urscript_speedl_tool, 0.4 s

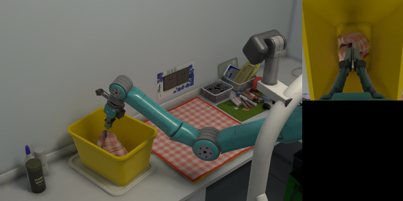R -199 1037 1460, -29 93 24, 63 0 78, 2. Camera 1260, -1 53 85, 100 2 0

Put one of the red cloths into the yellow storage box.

speedl(in_tool([-0.026, 0.001, 0.194, -0.02, -0.01, 0.02]), a=5)
rq_move(247)
